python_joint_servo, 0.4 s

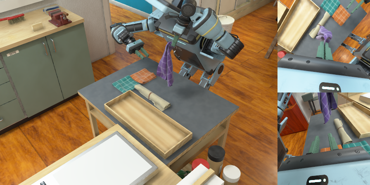R joints 109 47 -65 120 116 -42 -28, 450 -14 1011, 0 94 -34, 100 -1 0, 30. L joints 158 46 -74 85 -61 113 -11, 472 255 1207, 16 -27 -95, -90 -43 -3, 3. Torso joints 307. Base. Camera 1408 1125 1890, -48 -62 -62, -76 65 -6
right.servo_j([1.908, 0.821, -1.139, 2.093, 2.030, -0.726, -0.488])
right.gripper.move(0.030)
left.servo_j([2.761, 0.803, -1.283, 1.477, -1.064, 1.971, -0.192])
left.gripper.move(0.003)
torso.move(0.307)
base.move(0.000, 0.000, 0.000)

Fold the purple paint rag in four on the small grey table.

right.servo_j([1.909, 0.821, -1.140, 2.093, 2.030, -0.726, -0.488])
left.servo_j([2.749, 0.748, -1.238, 1.479, -1.061, 1.934, -0.286])
left.gripper.move(0.005)
